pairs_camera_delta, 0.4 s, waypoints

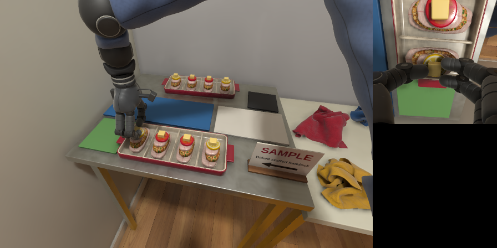R -169 21 589, 0 75 66, -19 65 -74, 18, tips 0 -22 159, 15 19 160, -15 18 159. Base. Head -2 41. Camera 475, 0 -75 -66

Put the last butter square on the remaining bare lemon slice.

position x=+0 y=+0 z=+0 grip=+7 thumb thumb_x=+0 thumb_y=-4 thumb_z=+0 index index_x=+0 index_y=+4 index_z=+0 middle middle_x=+0 middle_y=+4 middle_z=+0 | base forward=+0 left=+0 turn_left=+0.0
